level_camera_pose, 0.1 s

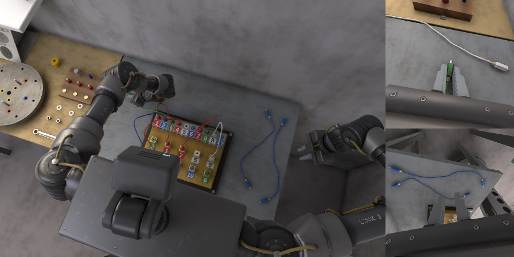R 368 1040 224, -30 95 -3, 12 0 -99, 21. L -346 1222 559, -68 68 29, 39 0 92, 13. Base. Camera 1238, -4 95 30, 100 4 0
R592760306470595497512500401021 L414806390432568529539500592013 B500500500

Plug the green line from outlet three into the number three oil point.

L413804390433568529539500592000
